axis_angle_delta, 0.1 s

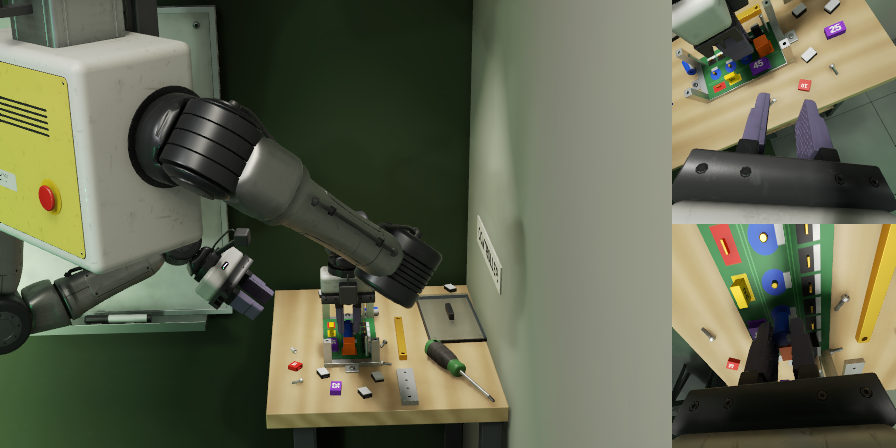R 504 -11 49, 0 0 -100, 71 -70 0, 16. L 366 72 112, 45 -65 -61, -89 -28 -36, 29. Base. Camera -758 -1237 884, 67 66 -34, 70 -72 -2

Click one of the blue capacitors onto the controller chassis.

right position: -0.1 0.1 -0.7; gripper: 0.0
base: 0.0 0.0 0.0
